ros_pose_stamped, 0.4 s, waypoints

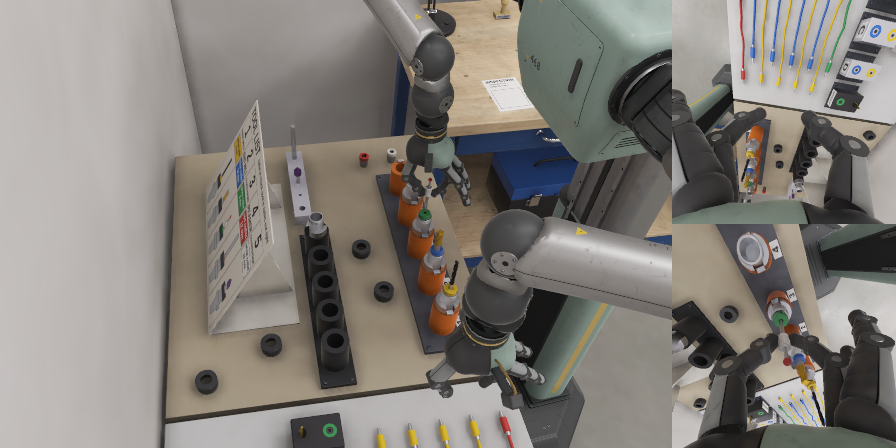R 298 -59 1062, -8 4 -100, -92 39 9, 8, tips 0 -14 145, 23 78 145, 0 12 146, -23 78 145. L 413 398 1133, -1 -1 -100, 100 0 -1, 40, tips 0 30 145, 23 -102 129, 0 -28 146, -23 -103 129. Base. Camera 706 761 1951, -17 -65 -74, -97 24 1
right_pose: {position: {x: 0.2979, y: -0.0587, z: 1.0621}, orientation: {x: 0.550, y: -0.834, z: -0.038, w: 0.023}}
right_gripper: {position: 0.0082}
right_thumb: {thumb_x: 0.0000, thumb_y: -0.0141, thumb_z: 0.1448}
right_index: {index_x: 0.0230, index_y: 0.0777, index_z: 0.1453}
right_middle: {middle_x: 0.0000, middle_y: 0.0118, middle_z: 0.1460}
right_ring: {ring_x: -0.0230, ring_y: 0.0776, ring_z: 0.1454}
left_pose: {position: {x: 0.4133, y: 0.3980, z: 1.1332}, orientation: {x: -0.707, y: -0.707, z: 0.006, w: 0.001}}
left_gripper: {position: 0.0404}
left_thumb: {thumb_x: 0.0000, thumb_y: 0.0297, thumb_z: 0.1446}
left_index: {index_x: 0.0230, index_y: -0.1023, index_z: 0.1294}
left_middle: {middle_x: 0.0000, middle_y: -0.0284, middle_z: 0.1464}
left_ring: {ring_x: -0.0230, ring_y: -0.1028, ring_z: 0.1291}
base: {forward: 0.0000, left: 0.0000, turn_left: 0.000}

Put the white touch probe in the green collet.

right_pose: {position: {x: 0.2975, y: -0.0582, z: 1.0538}, orientation: {x: 0.550, y: -0.834, z: -0.038, w: 0.023}}
right_gripper: {position: 0.0000}
right_thumb: {thumb_x: 0.0000, thumb_y: -0.0014, thumb_z: 0.1393}
right_index: {index_x: 0.0230, index_y: 0.0781, index_z: 0.1450}
right_middle: {middle_x: 0.0000, middle_y: -0.0069, middle_z: 0.1372}
right_ring: {ring_x: -0.0230, ring_y: 0.0775, ring_z: 0.1454}
left_pose: {position: {x: 0.4135, y: 0.3979, z: 1.1332}, orientation: {x: -0.707, y: -0.707, z: 0.006, w: 0.001}}
left_thumb: {thumb_x: 0.0000, thumb_y: 0.0294, thumb_z: 0.1445}
left_index: {index_x: 0.0230, index_y: -0.1022, index_z: 0.1294}
left_middle: {middle_x: 0.0000, middle_y: -0.0290, middle_z: 0.1462}
left_ring: {ring_x: -0.0230, ring_y: -0.1028, ring_z: 0.1293}
base: {forward: 0.0000, left: 0.0001, turn_left: 0.000}
